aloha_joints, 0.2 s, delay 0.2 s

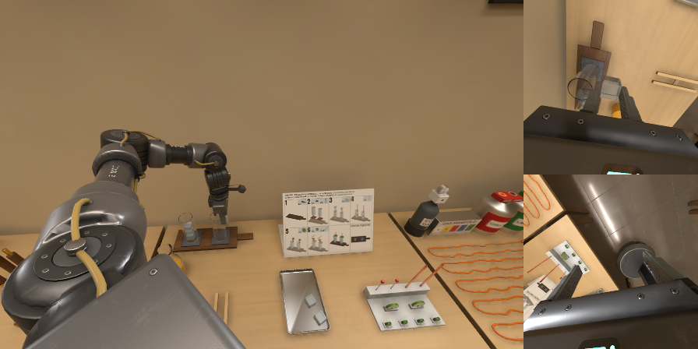R joints 115 49 -123 104 -73 12 21, 504 -394 383, 0 0 -100, -86 -50 0, 110. L joints 79 72 -100 96 -70 -5 -110, 421 534 229, 0 -1 -100, -70 -72 0, 31. Torso joints 925. Base. Head 41 37. Camera 115 58 856, 60 53 -60, 66 -75 0
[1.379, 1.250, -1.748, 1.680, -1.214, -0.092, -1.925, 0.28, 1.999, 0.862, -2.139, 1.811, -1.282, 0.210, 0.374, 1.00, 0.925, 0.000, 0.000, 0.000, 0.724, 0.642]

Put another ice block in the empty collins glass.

[1.378, 1.261, -1.747, 1.437, -1.203, -0.008, -2.161, 0.23, 1.999, 0.861, -2.139, 1.810, -1.282, 0.210, 0.373, 1.00, 0.925, 0.000, 0.000, 0.000, 0.724, 0.642]
